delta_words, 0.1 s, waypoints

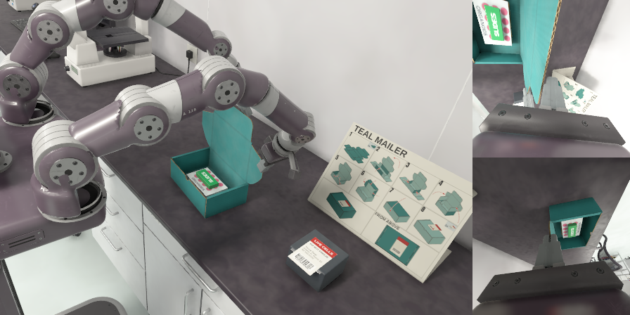R 147 650 904, -28 87 42, -83 1 -56, 2. L 87 537 1023, 45 89 10, 72 -43 55, 0. Base. Camera 838, 6 57 82, 99 -10 0

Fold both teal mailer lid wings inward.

R left 1 up 1 tipaway 0 close 2 L left 48 down 21 near 27 tipaway 0 B500500500
